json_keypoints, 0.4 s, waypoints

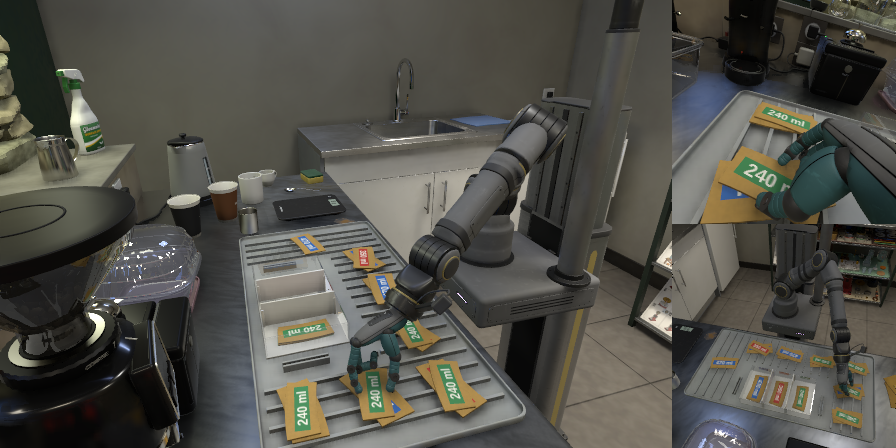R 477 377 28, 11 48 -87, 97 -23 -1, 21, tips 13 16 104, 13 63 105, 5 37 56. Base. Camera 632 835 509, -20 -89 -40, -97 24 -3
{"arm": {"points": [464.4, 319.5, 132.4, 456.9, 382.0, 28.2, 497.1, 372.6, 27.8], "thumb": [12.9, 16.1, 104.4], "index": [13.2, 63.2, 105.2], "middle": [5.3, 36.7, 56.2]}, "base": [0.0, 0.0, 0.000]}

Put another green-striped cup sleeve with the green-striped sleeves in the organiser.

{"arm": {"points": [464.8, 318.9, 146.1, 464.2, 380.3, 42.2, 489.8, 374.4, 41.8], "thumb": [12.8, 21.8, 103.4], "index": [13.2, 57.8, 104.3], "middle": [5.3, 36.7, 54.0]}}
